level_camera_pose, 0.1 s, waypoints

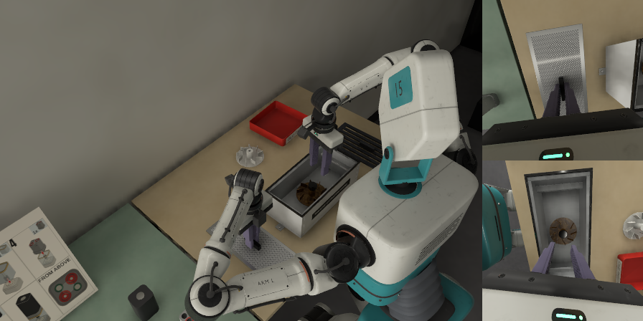R 191 1007 936, 1 100 0, -54 1 84, 42. L -26 1067 707, 0 100 0, 71 0 71, 11. Base. Camera 1147, -4 72 69, 100 5 0
R548752484501600500446501584042 L494767427500600500571500571011 B500500500

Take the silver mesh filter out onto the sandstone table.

R544758480500600500465500594042 L494779426500600500572500569000
